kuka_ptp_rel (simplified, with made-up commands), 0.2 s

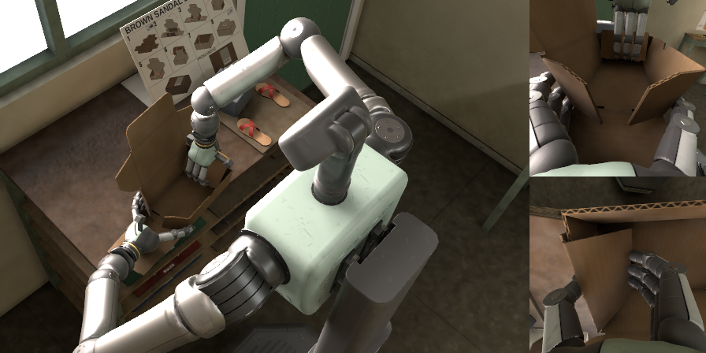R joints 96 23 -124 96 -58 2 62, 515 -130 888, 0 0 -100, -18 98 0, 48, tips 0 -43 145, 23 24 146, 0 23 147, -23 23 148. L joints 32 48 -72 89 -12 32 126, 495 45 879, 22 -96 -20, -97 -22 -1, 126, tips 0 85 138, 23 -88 137, 0 -81 142, -23 -76 145. Torso joints 813. Base. Camera -224 608 2348, 34 -47 -81, -74 -67 8

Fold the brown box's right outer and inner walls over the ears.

R: GRIP(34.8)
R: SET_thumb({thumb_x 0.0, thumb_y -2.4, thumb_z -0.8})
R: SET_index({index_x 0.0, index_y -1.2, index_z 0.1})
R: SET_ring({ring_x 0.0, ring_y -3.8, ring_z -1.1})
L: PTP_REL {A1 -0.10, A2 0.11, A3 0.00, A4 0.04, A5 0.04, A6 0.07, A7 -0.05}
L: SET_thumb({thumb_x 0.0, thumb_y -2.5, thumb_z 2.1})
L: SET_index({index_x 0.0, index_y 2.7, index_z 1.9})
L: SET_middle({middle_x 0.0, middle_y 2.8, middle_z 2.0})
L: SET_ring({ring_x 0.0, ring_y 1.3, ring_z 0.5})
